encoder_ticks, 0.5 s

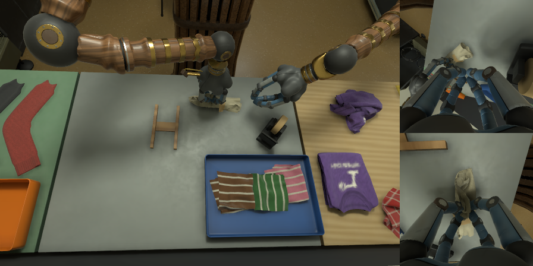R joints 28 69 -123 128 52 -79 -21, 356 -11 39, 0 1 -100, -66 75 0, 9, tips 0 -13 175, 18 0 174, 1 15 174, -14 0 174. L joints 87 68 -124 133 77 -53 -46, 396 158 113, 0 -62 -79, 1 79 -62, 8, tips 0 14 179, 14 0 179, 0 -14 179, -14 0 179. Torso joints 428. Base. Camera 824 -112 800, -37 7 -93, 1 100 7
2370,2831,643,3505,2635,1148,1806,9,0,-13,175,18,0,174,1,15,174,-14,0,174,3038,2823,636,3558,2924,1445,1525,8,0,14,179,14,0,179,0,-14,179,-14,0,179,428,0,0,2048

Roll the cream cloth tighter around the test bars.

2370,2836,652,3513,2644,1142,1807,21,0,-17,178,26,0,178,0,23,178,-20,0,178,3038,2823,636,3558,2924,1445,1525,8,0,14,179,14,0,179,0,-13,179,-14,0,179,428,0,0,2048
